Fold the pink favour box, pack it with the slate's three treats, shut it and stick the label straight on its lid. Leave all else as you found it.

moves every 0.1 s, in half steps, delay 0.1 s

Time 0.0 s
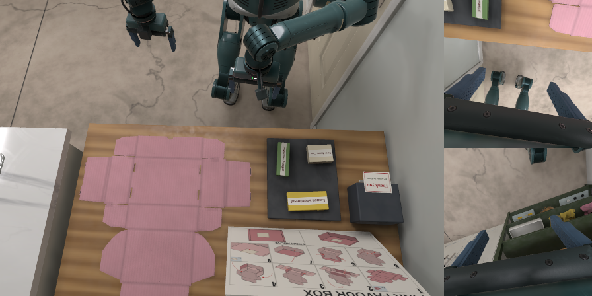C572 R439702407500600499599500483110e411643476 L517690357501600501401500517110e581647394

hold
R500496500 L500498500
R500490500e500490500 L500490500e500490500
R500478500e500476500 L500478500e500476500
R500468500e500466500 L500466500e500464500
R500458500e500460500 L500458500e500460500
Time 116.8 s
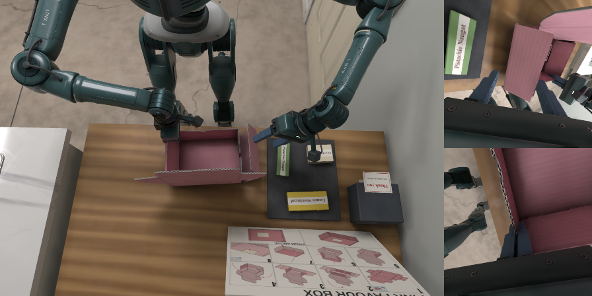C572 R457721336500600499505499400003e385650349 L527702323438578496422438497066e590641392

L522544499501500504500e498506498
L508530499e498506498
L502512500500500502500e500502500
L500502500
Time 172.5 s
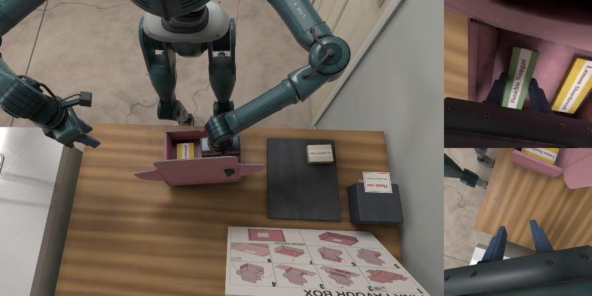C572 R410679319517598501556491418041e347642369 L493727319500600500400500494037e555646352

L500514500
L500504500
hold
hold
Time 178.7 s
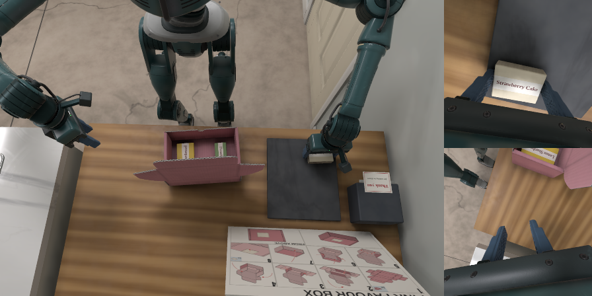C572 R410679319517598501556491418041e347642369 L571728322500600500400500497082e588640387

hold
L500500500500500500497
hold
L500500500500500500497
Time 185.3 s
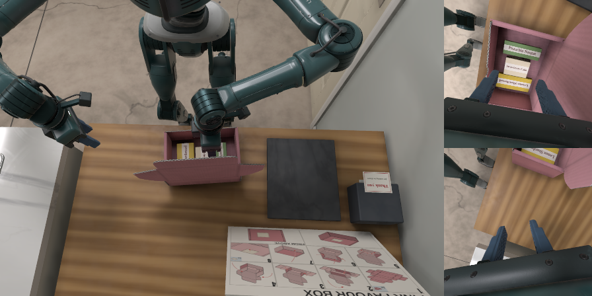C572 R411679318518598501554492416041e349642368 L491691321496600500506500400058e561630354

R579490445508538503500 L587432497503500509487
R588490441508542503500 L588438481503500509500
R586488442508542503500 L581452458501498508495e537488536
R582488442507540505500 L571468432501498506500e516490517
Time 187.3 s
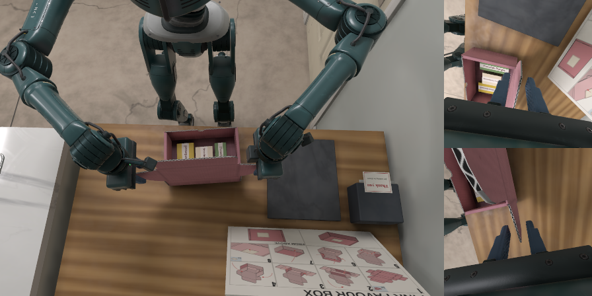C572 R443686296514599503507502400029e383641348 L517686301486599501507502400028e569631361

hold
R500500500500500500497 L500500500500500500497
hold
R500500500500500500497 L500500500500500500497
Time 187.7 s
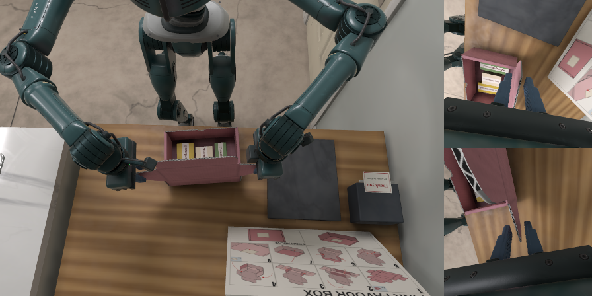C572 R443686296514599503507502400023e383641348 L517686301486599501507502400022e569631361

hold
R500500500500500500497 L500500500500500500497
hold
R500500500500500500497 L500500500500500500497
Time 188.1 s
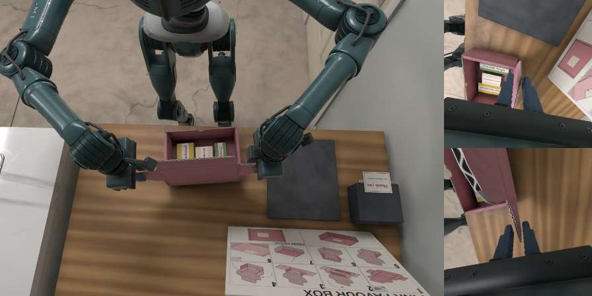C572 R443686296514599503507502400017e383641348 L517686301486599501507502400016e569631361

hold
R500500500500500500497 L500500500500500500497
hold
R500500500500500500497 L500498500500500500497
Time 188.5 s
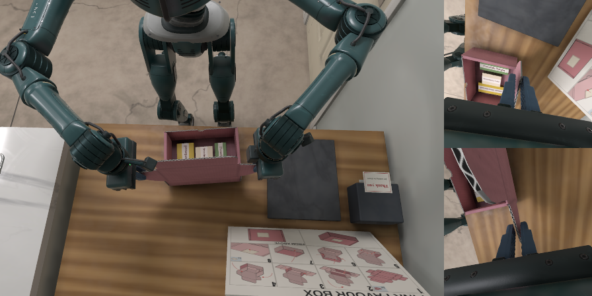C572 R443686296514599503507502400011e383641348 L517686301486599501507502400010e569631361

hold
R500500500500500500497 L500500500500500500497
hold
hold
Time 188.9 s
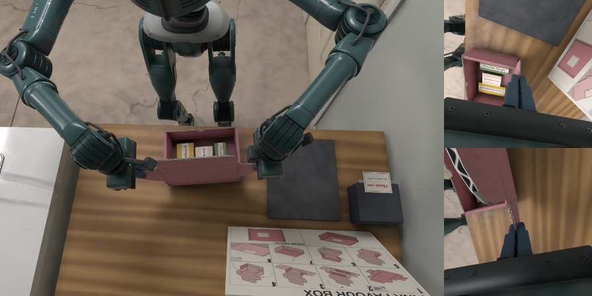C572 R443686296514599503507502400002e383641348 L517686301486599501507502400002e569631361

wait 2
R500500510498524500500 L497500508498476500507
R501500520498550500500 L495500517496450499500
R504500525498560500500 L492500523496440499500
R507500523500562500500 L490500523498438500500e514492514
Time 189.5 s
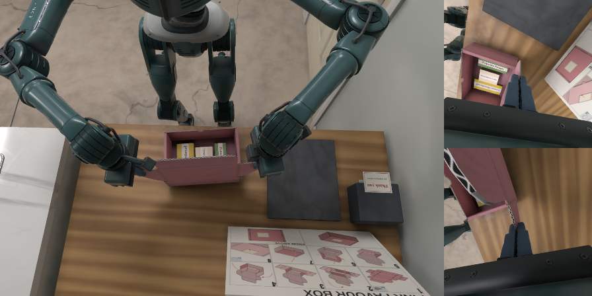C572 R443686299514599498485500401002e379642350 L517686304487599496529500404002e572631364

R509500522502562500500 L489500521500438500500e509490509
R511500520502562500500 L487500518500438500500e503490505
R513500518502562500500 L485500516500438500500
R516500517502562500500 L484500514500438500500
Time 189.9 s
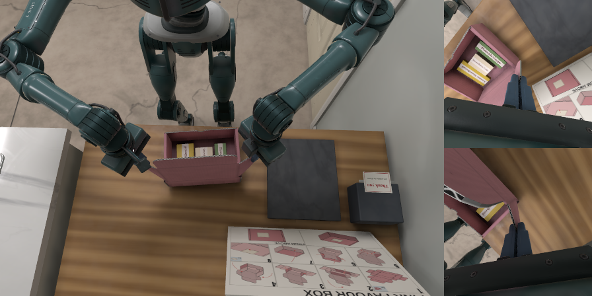C572 R444686303512599491444499417002e377643350 L514686308490599490568500426002e573629365

R516500517502560500500 L484500514500438502500
R518500515500560498500 L482502513498438502500
R518502515498562498500 L480502511496438501500
R518502515498562498500 L480502511495438503500
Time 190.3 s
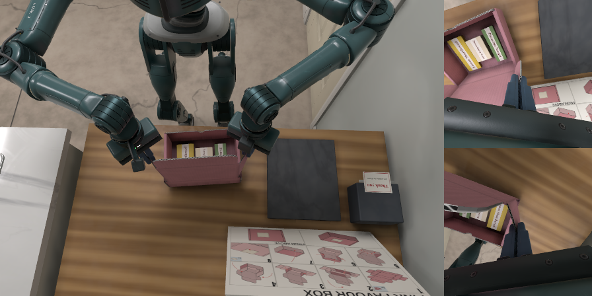C572 R448686306507599486414499449002e379643350 L510686311495599486593499463002e572629364

R518504515494562497500 L480504511491438503500
R518506517490560497500 L480506513487440504500
R513510520485550494500 L483510518481450503507e498498498
R509514524477538492500 L488514523475460504500e505496505
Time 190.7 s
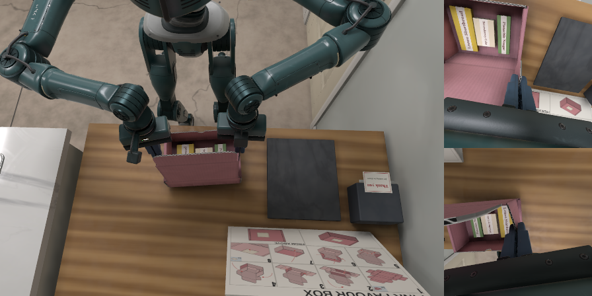C572 R452687310502597477401499489002e382645349 L505687313501598478600500504003e570628362

R502520527470522495500 L496520526469476501500e511506510
R498524528466510497500 L502522529466490499500
R494528527466504497500 L504526529464496497500
R494530527466502497500 L502528527464498497500
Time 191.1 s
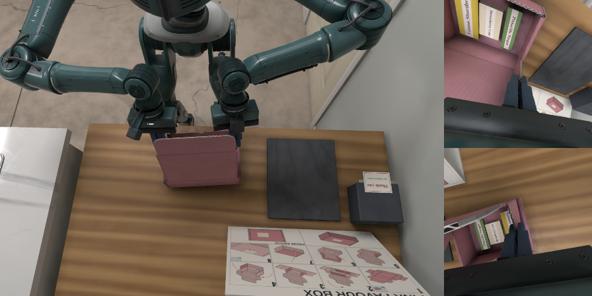C572 R453690315501589455400502502002e378648351 L504691319504589455599503516003e573631365

R494532525464502497507 L502530527464498499500
R494530523468502497500 L503528523468498499500
R496520516482502497500 L504518515480498499500
R495510507494502499500
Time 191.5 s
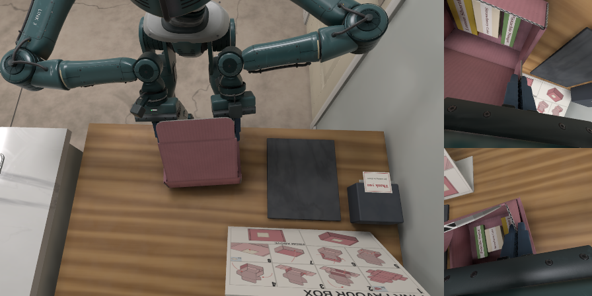C572 R453695320503575434400505501003e376653353 L503696324505575434599506515003e573637365

L502502500
hold
hold
hold
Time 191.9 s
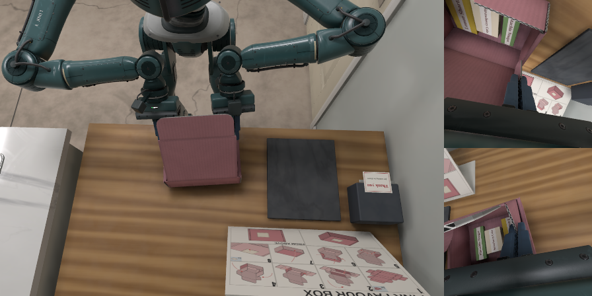C572 R453696320503574433400505501003e376654353 L503696324506574433599506515003e573638365

L504500499500498500515
hold
hold
hold
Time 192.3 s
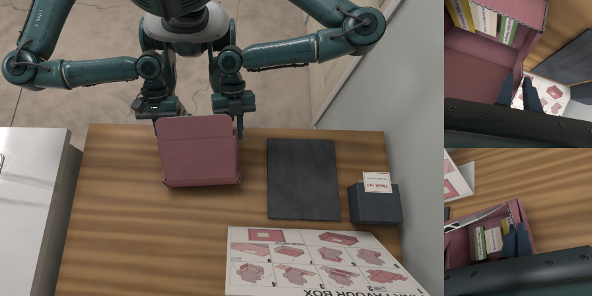C572 R452696320503574433400505502003e376654353 L504696324506574433599506515018e573638365

L501492508502500500505
Re496502501 L501474520e505482505
Re498496500 L514466524510498514503e535476538
Re498496500 L535474522523496534500e576480597
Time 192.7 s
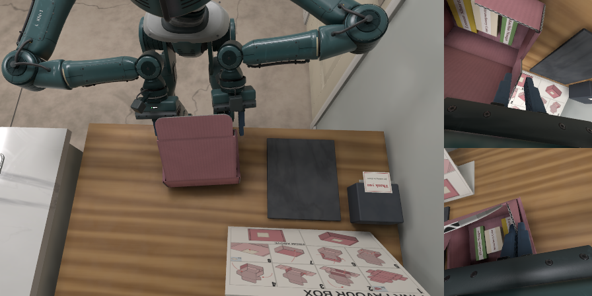C572 R452696320503574433400506502003e376653353 L505692327504576436598509516026e576635368

Re498498500 L554484520535496552500e595490644
L557486521541496561500
L550484518542496567505
L535482511542494567500
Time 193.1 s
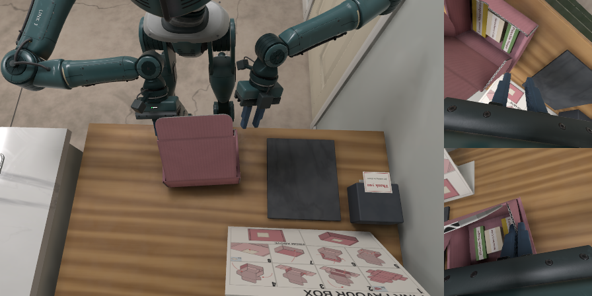C572 R452696320503574433400505502003e376653353 L515689332471586458586543527031e592634399

L520482503542494567500
L506480499544494567500
L497478495544494569504
L489474494546496572500
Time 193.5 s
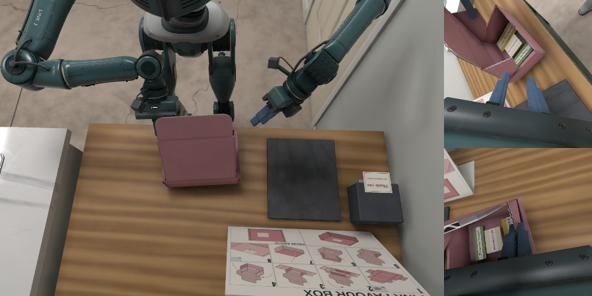C572 R452696320503574433400505502002e376653353 L518684332432571479556568548035e594635407

L485470492545496574500
L485466490547494574500
L486466488545494574504
L486468486542494567500
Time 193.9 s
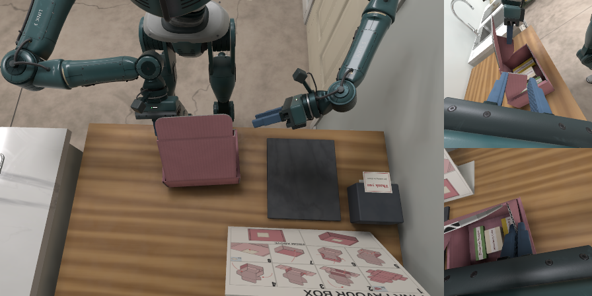C572 R452696320503574433400505502002e376653353 L515678330405530493516567572039e592637400

L484470483538496558500e488514460
L475474480526498540500
L467478479513498522500
L476490486507498509500
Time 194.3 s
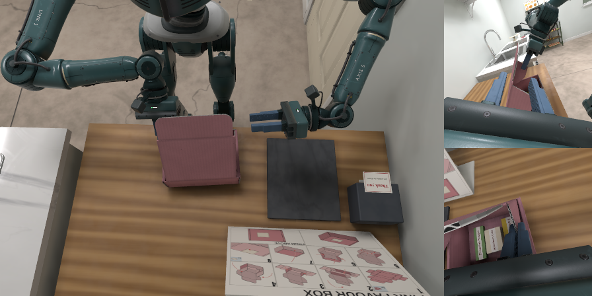C572 R452696320503574433400505502002e376653353 L511673325400501493495554584039e590640392

L491496495
hold
hold
L469502505496504499497
L440504509494506501500
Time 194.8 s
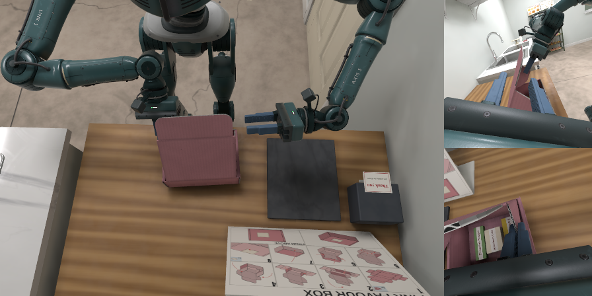C572 R452696320503574433400505502002e376653353 L509672325400500493494553585039e589641391

L436504506494504499497
L455502501498502500497
L478500499500500500500
L492500499500500500497
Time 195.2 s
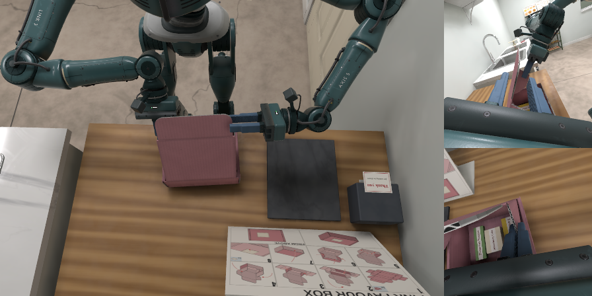C572 R452696320503574433400505502002e376653353 L498673326400500496497556583033e587642387

hold
L500500500500500500497
hold
L500500500500500500497
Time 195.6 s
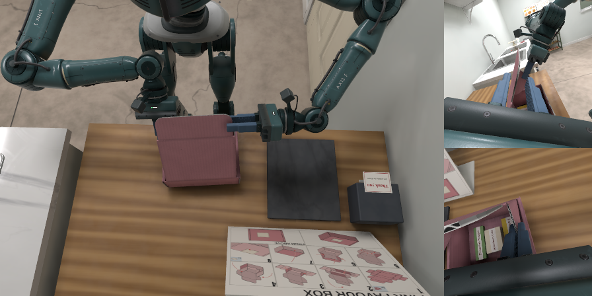C572 R452696320503574433400505502002e376653353 L497673326400500496496556583027e587642387

hold
L500500500500500500497
hold
L500500500500500500497
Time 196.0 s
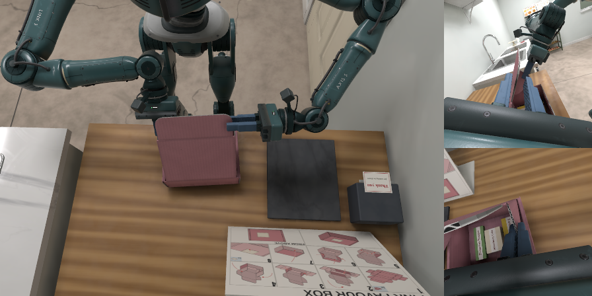C572 R452696320503574433400505502002e376653353 L498673326400500496496556583021e587642387

hold
L500500500500500500497
hold
L500500498500500500497
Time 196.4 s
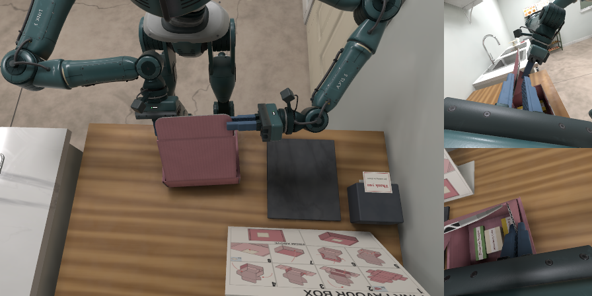C572 R452696320503574433400505502003e376653353 L498673326400500496496556583015e588642387

hold
L498500500500500500497
hold
L500500500500500500497
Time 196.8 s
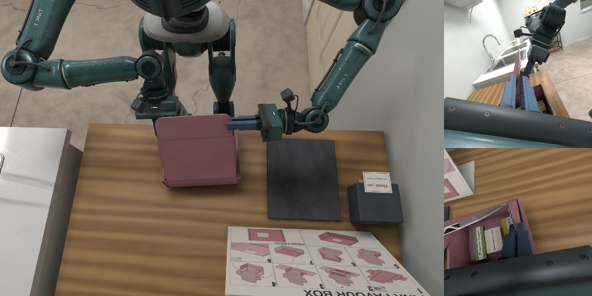C572 R452696320503574433400505502002e376653353 L497673326400500496496556583008e587642387

hold
hold
L500500500500500500497
hold
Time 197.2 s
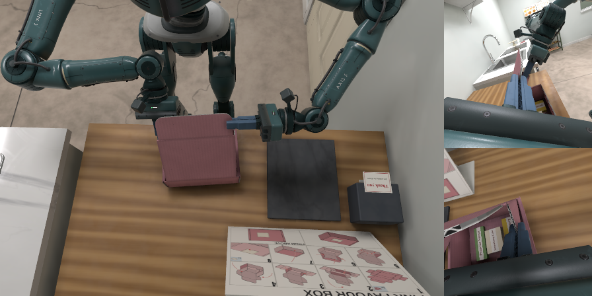C572 R452696320503574433400505501003e376653353 L497673326400499496496556583002e587642387

hold
R500502500502500498516 L500500500500500500507
hold
hold
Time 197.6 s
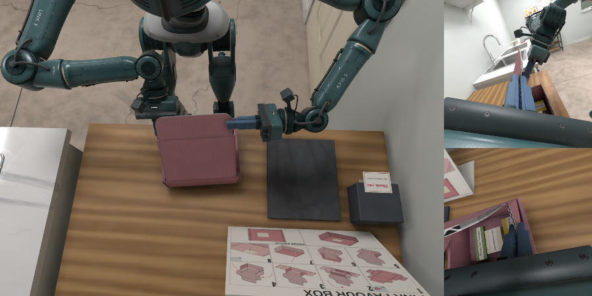C572 R452696320503574433400506501012e375653353 L498673326400499495496556583002e588642387

hold
R499490508500500500504
R494474523
R485462532503490505505
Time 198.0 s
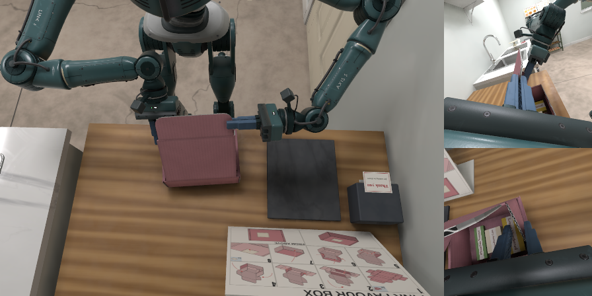C572 R452695322503574433400506501023e375652353 L498673326400499496496556583002e588642387

R472464526508474511500
R459468516514460516504
R450474513517452521500
R446476510519448521504
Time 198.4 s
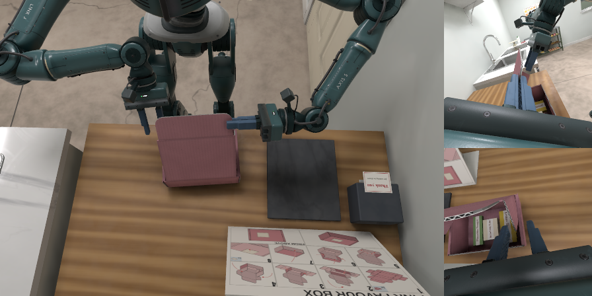C572 R445688326510580440402497481032e363644357 L498673326400499496496556583002e588642387

R444476508519448521500
R444476508519448521505
R442478507519446523500e451460541
R455482505513458518500e465470531 L499506506484500498500
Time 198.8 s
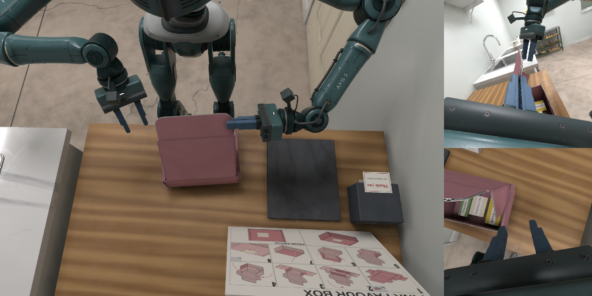C572 R433683328516589457418488445041e350636366 L498673326400499495496556583002e588642387

R479490503507478509500e484486514 L500516514454500497500
R496498501e496498501 L499524520432500498500
L499528520426500497500
R515488494503486505509 L499530518424500496500
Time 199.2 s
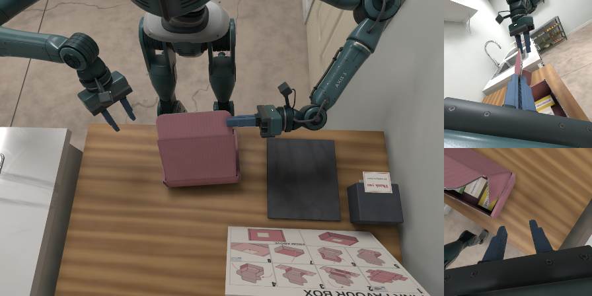C572 R429681329516592464428486432041e348634368 L497676329400499496497580559002e588644389

R541462486506460513500 L500530514422500496500
R566446480509442518517 L500530510422500496500
R582446480509436520500 L501532508422500496500e498512500
R593460486507442517503 L501532504422500496500e495512493
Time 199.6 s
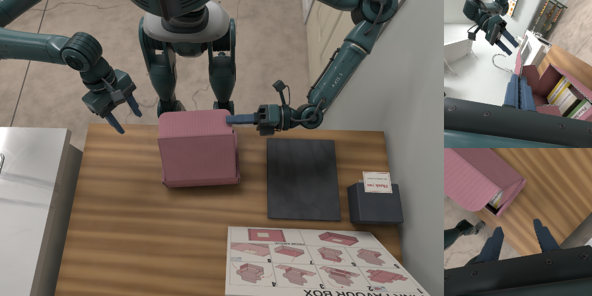C572 R439673326516595473452484414058e360628359 L497682332400500496500600508002e588647390

R602478493504452513500 L502532500423500498500
R609496499501462508500 L500530498423500498500
R613506501499470506500 L501530496424500496500
R613512501499474506500
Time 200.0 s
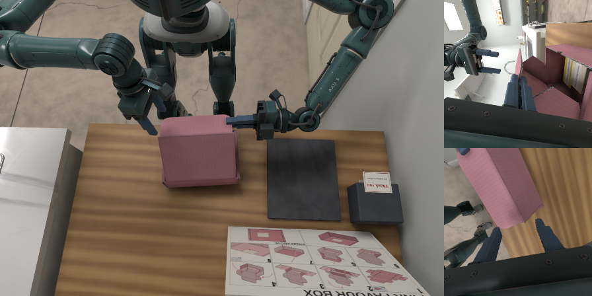C572 R461669325515597482485484402060e382625349 L497688332400500496502589454002e587651389

R611514503497474504500 L500494502516500500500
R599516503497478504500 L500476502562500501500
R577518502498486502500 L500468500579500502500
R559522501498492500500 L501466496579500502500
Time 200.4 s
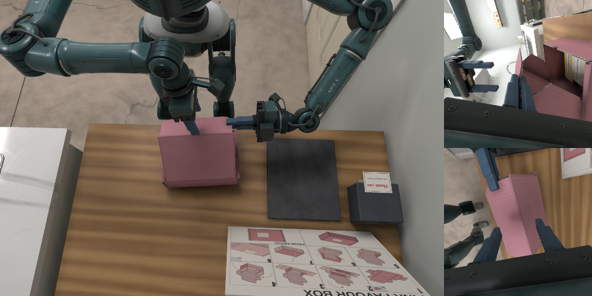C572 R482672326514598483503483402060e402625346 L497686332400500496501595469002e588649390

R549528499 L501466494579500502500
R536524500 L501474494562500501500e504480501
R518514501 L500486498532500501500e501486496
hold
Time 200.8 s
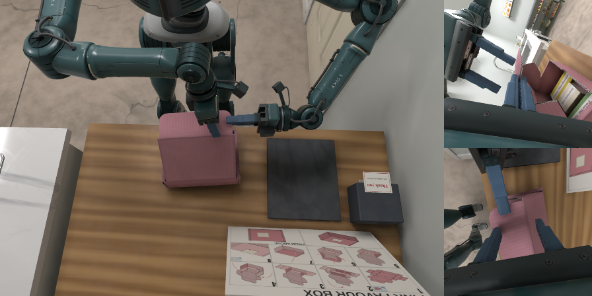C572 R492677326514598483505482402060e409628346 L497680331400500496500598518002e588645389

hold
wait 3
L498496502
hold
hold
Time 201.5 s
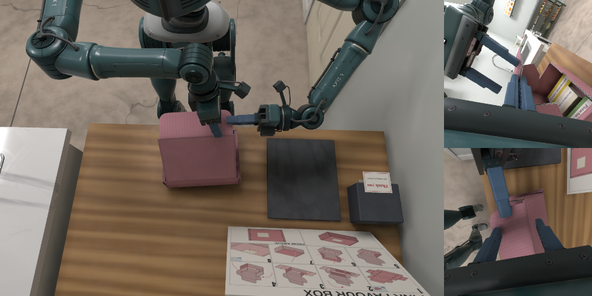C572 R492677326515598483505483402060e409628346 L497680331400501496500598519002e588645390

hold
L498498502500500502516
hold
hold
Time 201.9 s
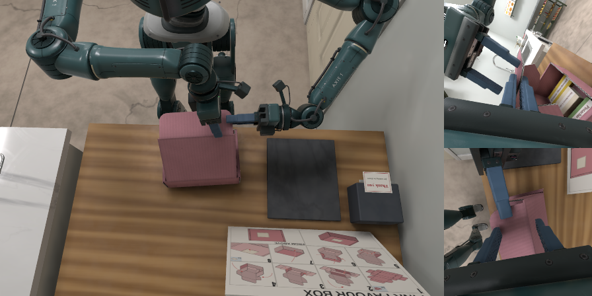C572 R492677326515598483505482402060e409628346 L497680332400500496499598519016e588645390

hold
L514502500
L540500500
L555502496494502497500
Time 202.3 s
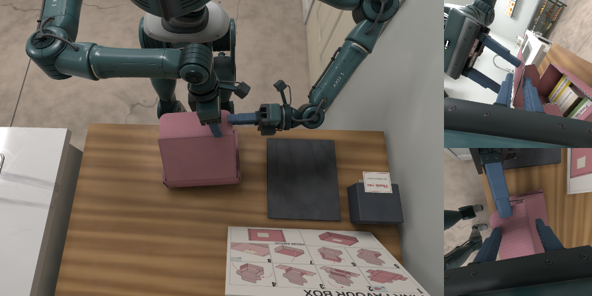C572 R492677326515597483505482402060e409628346 L502680332400500496499598519018e589645391

L548508489484506496500
L531516481469510491496
L519526469453514487500
L510530459444518483497
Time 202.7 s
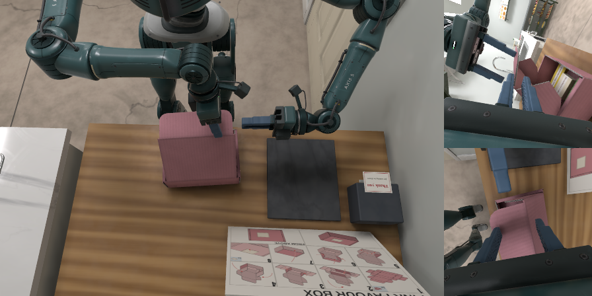C572 R492677326515597483505482402060e409628346 L508683328400506502506600498014e588645389

L505532456440518483500
L505532456438518482500
L505534456438518482500
L505534454438518482497e474500458
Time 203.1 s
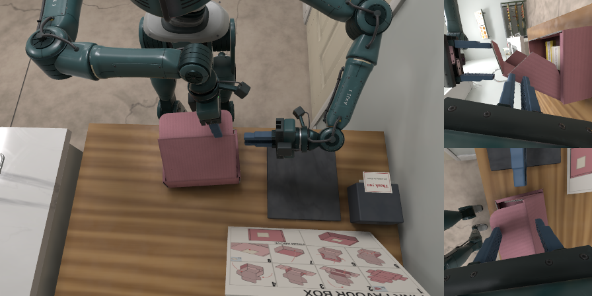C572 R492677326515597483505482402060e409628346 L510690319403522509515587454012e583648380

L503532452438518480500e474502460
L503532452438518480500e475502464
L503534454440518483500
L503534452440518483500
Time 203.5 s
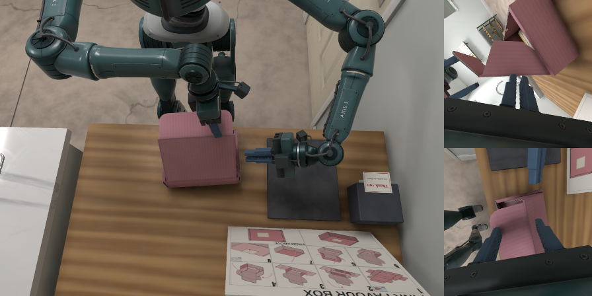C572 R492677326515597483505482402060e409628346 L511697309408539509516556419007e578649372

L504536450438518482500
L501536452442518483492
L497534455450516484500
L488538460459512488500
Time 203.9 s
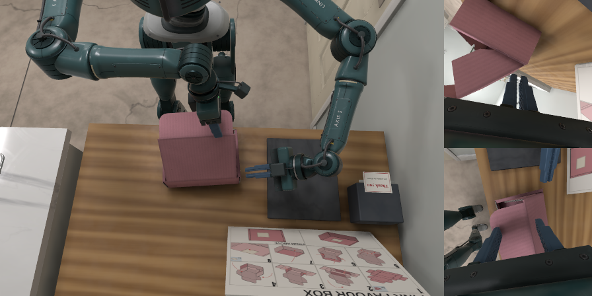C572 R492677326515597483505482402060e409628346 L511704299415552501508516402000e573651367

L475550464469508491500
L460558472479504495500
L444562479490502497500
L437560490
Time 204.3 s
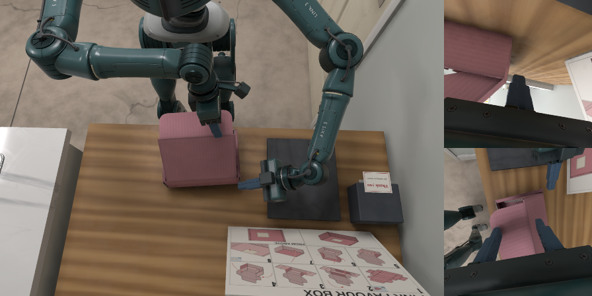C572 R492677326515597483505482402060e409628346 L503716292417556496504500400000e565657362

L434552496
L449536500
L473516502
R500500500
